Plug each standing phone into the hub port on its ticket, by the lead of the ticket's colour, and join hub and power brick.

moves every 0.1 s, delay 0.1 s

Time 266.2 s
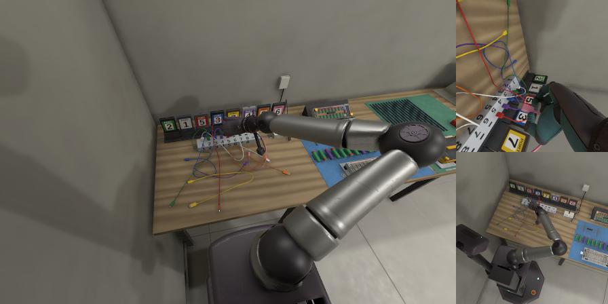C552 R501646396492568573401504485004t518533606i518560608m507546562r490543556l478542551e593573311

Rt500507496i502492495
R500500500501500500500
hold
Rt500507497m500500501l500500501
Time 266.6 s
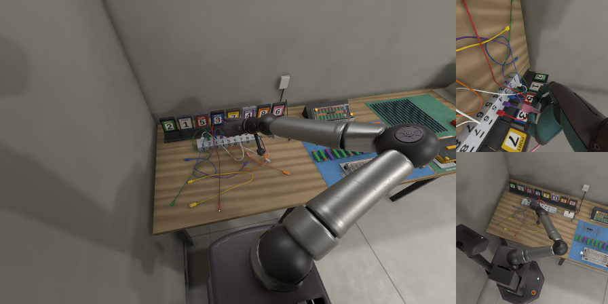C552 R502648398492566574401505485005t518533606i519560608m507546562r490544555l478542550e593575312

hold
hold
hold
Rt501509496i501491495r500500501l501500500
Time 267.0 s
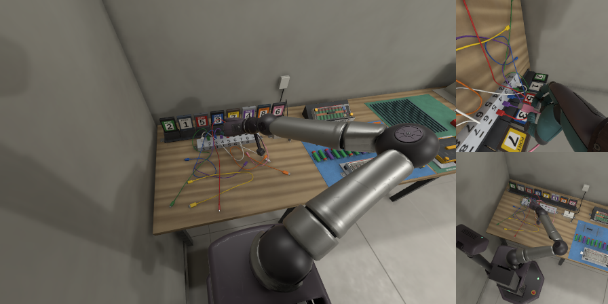C552 R502648398492566575401505485005t518533606i519560608m507546562r490544555l477542551e593575312

Rt501510495i502490494
Rt501512495i502488494
hold
hold
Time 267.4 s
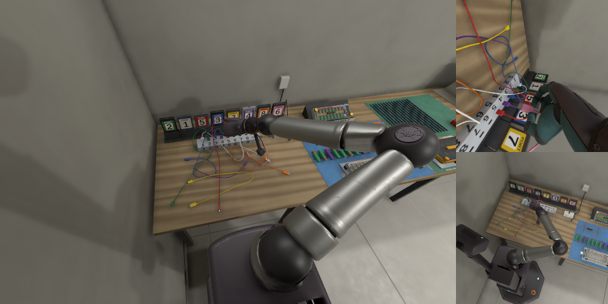C552 R502648398492566575401505485004t518534606i519560608m507546562r490544556l478542551e593575312

hold
hold
R501503502502499500500
R503508507504498501500
